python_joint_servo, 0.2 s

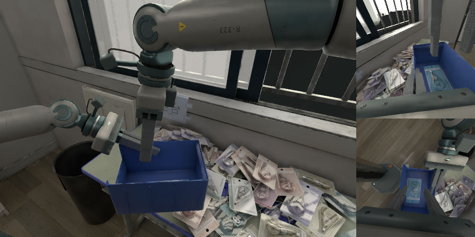R joints 123 -16 -93 82 -52 74 -29, 383 291 320, -9 14 -99, 84 54 0, 57. L joints 99 100 -100 132 123 -38 -39, 456 331 234, 48 -72 -50, -82 -57 3, 3. Torso joints 623. Camera 131 51 610, 72 44 -53, 52 -85 0
right.servo_j([2.153, -0.286, -1.619, 1.425, -0.903, 1.300, -0.498])
right.gripper.move(0.057)
left.servo_j([1.735, 1.747, -1.754, 2.312, 2.142, -0.658, -0.688])
left.gripper.move(0.003)
torso.move(0.623)

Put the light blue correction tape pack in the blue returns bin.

right.servo_j([2.154, -0.286, -1.620, 1.427, -0.903, 1.299, -0.497])
left.servo_j([1.730, 1.789, -1.749, 2.300, 2.143, -0.652, -0.679])
left.gripper.move(0.000)
